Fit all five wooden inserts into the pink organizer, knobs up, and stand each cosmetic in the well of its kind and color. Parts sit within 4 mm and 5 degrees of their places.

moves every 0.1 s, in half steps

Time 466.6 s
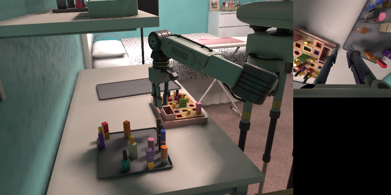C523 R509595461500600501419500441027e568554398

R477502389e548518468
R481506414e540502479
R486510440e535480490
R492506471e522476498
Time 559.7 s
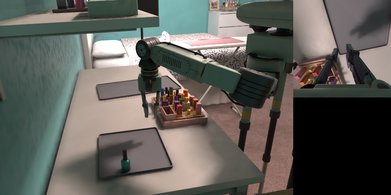C523 R498601452501600501400500506023e568557398

R439510385498502501500e507512492
R436512382e498516497
R438512384e491512502
R440514387e484514505
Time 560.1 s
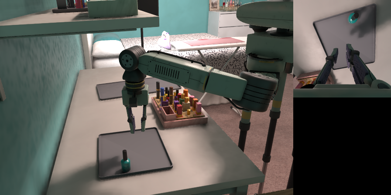C523 R486603427501600501400501507023e569559397

R446514395e481512508
R458514413e479510509
R472512441e485508507
R485508471e492504503
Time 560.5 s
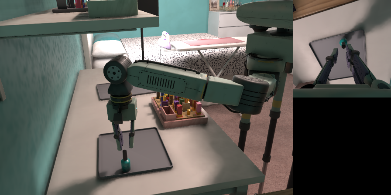C523 R477606409501600501400501507023e565562398

R494504492
R497500502
hold
hold
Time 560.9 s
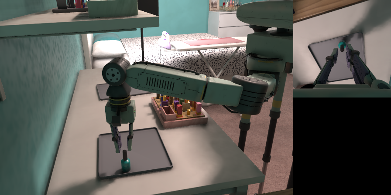C523 R476606408500600500400500507023e565562398

hold
hold
hold
R498500501
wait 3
R501518502
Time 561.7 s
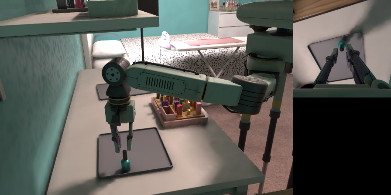C523 R476606408500600500400500507023e564562398

R501534502
R501540502
R500532500
R502518499
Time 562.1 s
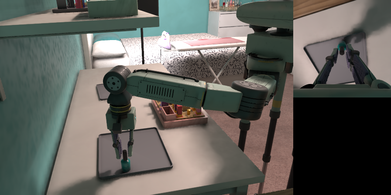C523 R476613408500600500400500507023e565566397

hold
hold
hold
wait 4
R500500500500500500484
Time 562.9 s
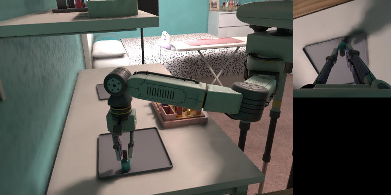C523 R477614408500600500400500507023e565567397

hold
hold
hold
hold
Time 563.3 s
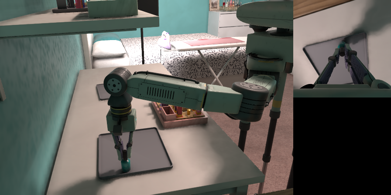C523 R477614408500600500400500507013e565567397

hold
hold
hold
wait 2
R501474502e502480503
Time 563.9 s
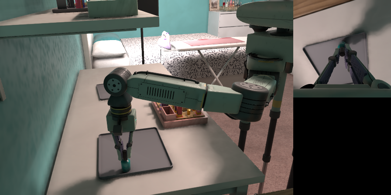C523 R477614408500600500400500507012e565567397

R505450506
R514446527
R526456553
R540466581e515478496
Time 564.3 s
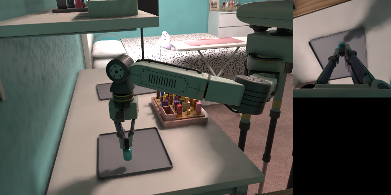C523 R479604414500600500400500507012e567561397

R550468600e518476497
R555470610e513476500
R557472613e505478504
R557470615e499476508
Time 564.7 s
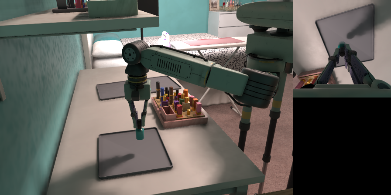C523 R490598435499600499400499507012e570556397

R558470617e491474515
R557472615e486472518
R555472614e480472523
R555472614e476468528
